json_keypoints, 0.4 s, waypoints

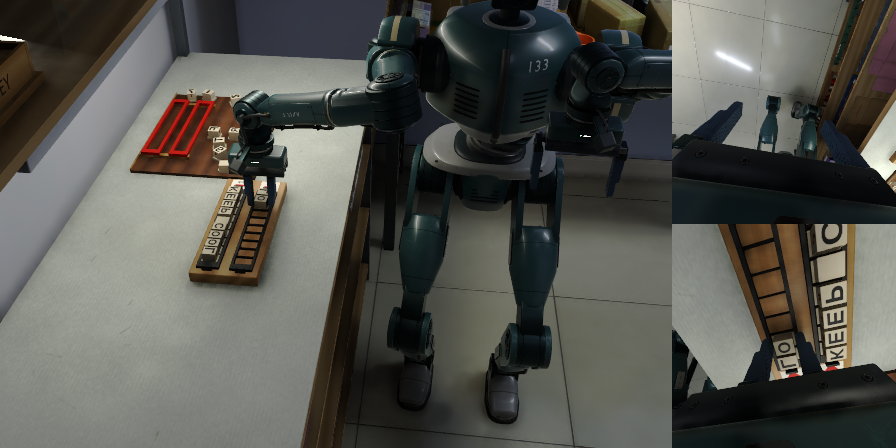R 266 -458 868, 1 0 -100, 6 -100 1, 32. L 398 121 1069, 0 0 -100, 0 -100 0, 110. Base. Camera 1467 -58 1790, -77 -16 -62, -19 98 -1
{"right": {"points": [264.9, -457.6, 988.1, 264.6, -432.0, 868.0, 267.6, -484.3, 868.3]}, "left": {"points": [398.3, 121.5, 1188.8, 398.4, 56.4, 1068.9, 398.2, 186.4, 1068.8]}, "base": [0.0, 0.0, 0.000]}

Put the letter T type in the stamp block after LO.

{"right": {"points": [264.3, -457.5, 994.7, 264.5, -430.4, 874.5, 267.5, -485.9, 874.9]}, "left": {"points": [398.3, 121.4, 1189.0, 398.5, 56.4, 1069.1, 398.3, 186.4, 1069.0]}, "base": [-0.3, 0.0, -0.001]}
